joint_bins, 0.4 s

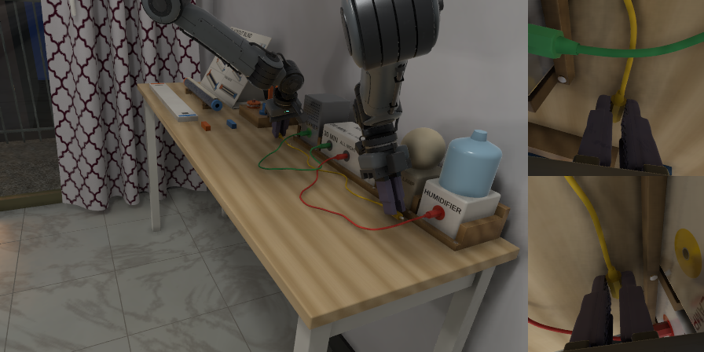R joints 16 14 -59 66 -3 -80 149, 391 -164 28, 12 -42 -90, 99 1 13, 13. L joints -3 18 -31 75 30 -65 93, 383 330 30, 17 41 -89, -98 7 -16, 14. Torso joints 653. Base. Camera -189 -661 415, 43 80 -43, 89 -44 7

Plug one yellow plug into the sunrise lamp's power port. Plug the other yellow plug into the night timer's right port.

126 141 127 157 111 118 108 0 99 164 85 186 158 111 115 0 128 128 128 128
